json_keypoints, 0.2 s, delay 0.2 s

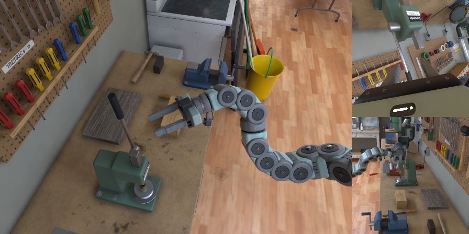R 808 16 399, 80 57 -20, -55 82 13, 64. Base. Camera 632 459 1057, 14 -59 -79, -97 -24 1
{"arm": {"points": [712.4, -51.9, 423.7, 831.4, -18.8, 393.8, 785.1, 50.7, 404.9]}, "base": [0.0, 0.0, 0.000]}

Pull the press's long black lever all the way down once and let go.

{"arm": {"points": [780.6, -75.0, 470.5, 893.7, -16.9, 469.3, 832.8, 40.7, 477.6]}, "base": [0.2, -0.1, 0.000]}
